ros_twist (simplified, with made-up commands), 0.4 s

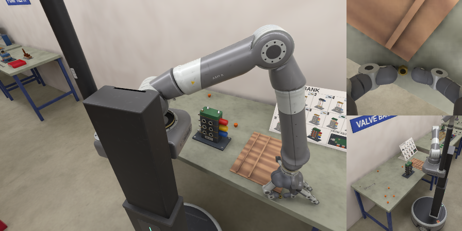R 159 -481 1, 0 0 -100, 34 -94 0, 18, tips 0 -22 158, 30 125 157, 0 20 160, -30 124 157. Base. Camera -457 -360 860, 71 40 -59, 41 -90 -12

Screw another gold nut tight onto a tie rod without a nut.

twist: {linear: {x: 0.000, y: -0.002, z: -0.008}, angular: {x: 0.01, y: 0.00, z: -0.02}}
gripper: {position: 0.007}
thumb: {thumb_x: 0.000, thumb_y: 0.009, thumb_z: 0.000}
index: {index_x: 0.000, index_y: 0.000, index_z: 0.000}
middle: {middle_x: 0.000, middle_y: -0.015, middle_z: 0.000}
ring: {ring_x: 0.000, ring_y: 0.000, ring_z: 0.000}
cmd_vel: {linear: {x: 0.000, y: 0.000}, angular: {z: 0.000}}
